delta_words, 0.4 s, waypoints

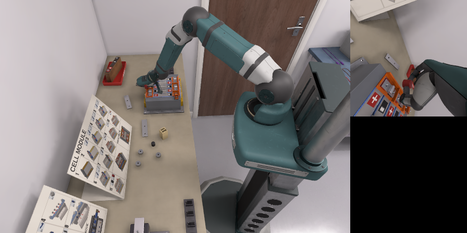R -178 804 976, 5 83 55, -100 0 9, 8, tips 18 30 106, 18 62 108, 7 44 69. Base. Camera 936, -1 74 67, 100 1 0

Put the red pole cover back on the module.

R right 8 up 1 away 122 tipaway 1 cw 7 close 1t500501499i500497499m500500500 B500500500
